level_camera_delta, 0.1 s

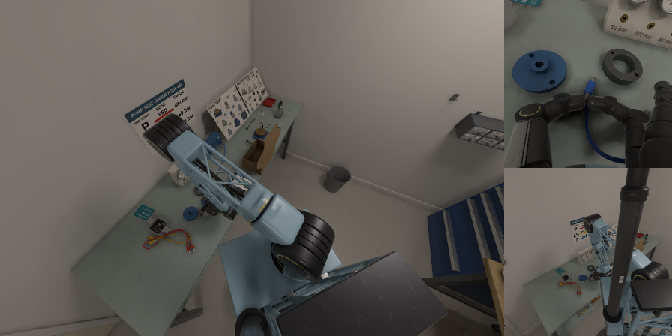R -290 978 451, -66 64 39, 40 -14 91, 1, tips 0 -17 157, 30 116 164, 0 8 158, -30 124 158. Base. Camera 988, 0 80 60, 100 0 0

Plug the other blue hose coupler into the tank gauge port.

R500500500500500500499t500506497i500493505m500492496r500494505 B500500500
